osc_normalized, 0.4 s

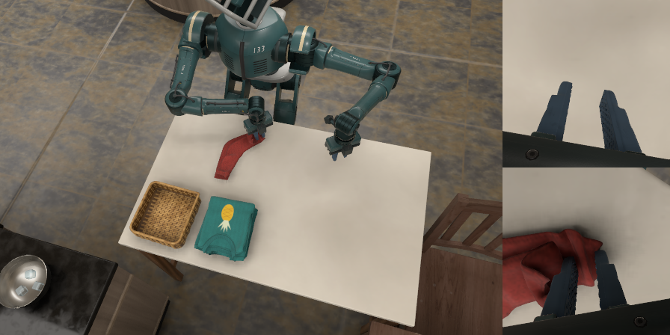R 298 92 14, 0 0 -100, -66 76 0, 19. L 395 432 152, 0 0 -100, -57 82 0, 30. Base. Camera 1118 411 1407, -42 -20 -88, -28 96 -8

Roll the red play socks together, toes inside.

[0.017, -0.024, 0.006, 0.004, 0.000, 0.000, 0.85, 0.000, 0.000, 0.000, 0.000, 0.000, 0.000, 0.45, 0.000, 0.000, 0.000]
